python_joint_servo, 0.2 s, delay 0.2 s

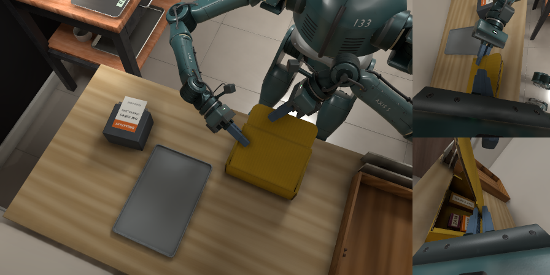R joints 57 49 -59 100 -54 42 69, 503 -63 130, 18 94 -27, 64 9 76, 7. L joints 92 28 -68 117 73 -79 -3, 444 -21 227, 47 -47 -75, -87 -11 -48, 0. Torso joints 346. Base. Camera 881 61 1014, -34 -23 -91, -52 85 -2
right.servo_j([0.997, 0.856, -1.036, 1.742, -0.943, 0.737, 1.212])
right.gripper.move(0.007)
left.servo_j([1.601, 0.491, -1.187, 2.036, 1.274, -1.382, -0.049])
left.gripper.move(0.000)
torso.move(0.346)
base.move(0.000, 0.000, 0.000)

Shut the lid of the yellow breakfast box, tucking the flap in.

right.servo_j([0.991, 0.857, -1.035, 1.738, -0.940, 0.736, 1.206])
left.servo_j([1.643, 0.334, -1.227, 1.932, 1.256, -1.420, 0.025])
torso.move(0.348)
